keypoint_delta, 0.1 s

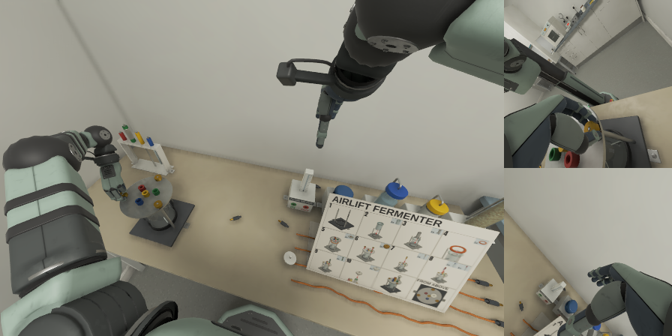R 135 205 300, 0 100 0, 27 0 96, 81, tips 13 -10 103, 18 89 104, 3 90 105, -11 90 102. L -452 523 358, 0 100 0, -39 0 92, 15, tips 12 -26 103, 18 -52 104, 3 -54 104, -9 -36 47. Base. Camera 717, 0 73 68, 100 0 0

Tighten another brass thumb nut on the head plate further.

R500500499 L500499499503500492496500507t500498499i500501500m500502500r500500500 B500500500
